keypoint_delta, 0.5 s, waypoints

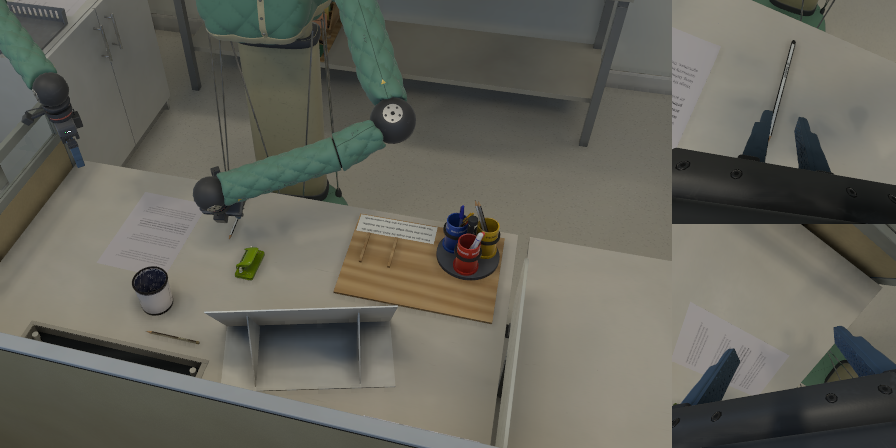R -772 1300 1540, 0 100 0, -48 0 88, 110. L -336 1444 1419, 10 86 49, 99 -3 -15, 27. Base. Camera 1519, -2 72 69, 100 3 0

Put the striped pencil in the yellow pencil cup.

R501499500 L492506502499502497500499503
